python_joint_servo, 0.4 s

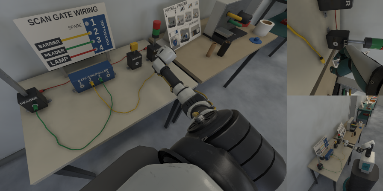R joints 19 40 73 -3 -49 -11, 511 -653 63, -2 -74 -67, 100 -3 0, 15, tips 15 26 124, 15 68 126, 7 43 74, -10 40 66, -21 39 60. Torso joints 322. Base. Head -40 52. Camera 75 -54 612, 43 -39 -81, -64 -77 3
arm.servo_j([0.338, 0.690, 1.278, -0.054, -0.853, -0.196])
arm.gripper.move(0.015)
arm.move_thumb(0.015, 0.026, 0.124)
arm.move_index(0.015, 0.068, 0.126)
arm.move_middle(0.007, 0.043, 0.074)
arm.move_ring(-0.010, 0.040, 0.066)
arm.move_little(-0.021, 0.039, 0.060)
torso.move(0.322)
base.move(0.000, 0.000, 0.000)
head.move(-0.696, 0.902)

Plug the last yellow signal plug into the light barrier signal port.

arm.servo_j([0.339, 0.681, 1.260, -0.067, -0.835, -0.193])
arm.gripper.move(0.018)
arm.move_thumb(0.015, 0.022, 0.125)
arm.move_index(0.015, 0.071, 0.126)
arm.move_middle(0.006, 0.043, 0.074)
head.move(-0.695, 0.902)
